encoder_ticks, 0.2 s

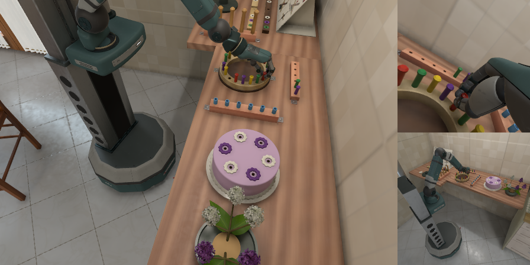R joints -12 33 107 -16 11, 692 153 932, 30 18 -94, 95 4 31, 0, tips 16 42 122, 20 56 125, 3 58 125. Torso joints 589. Base. Camera 804 -607 1537, -27 53 -80, 89 45 0
1914,2429,3260,1866,2176,0,16,42,122,20,56,125,3,58,125,589,0,0,2048

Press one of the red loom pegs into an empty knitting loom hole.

1914,2432,3255,1875,2178,0,18,58,116,20,42,119,5,49,122,588,0,0,2048
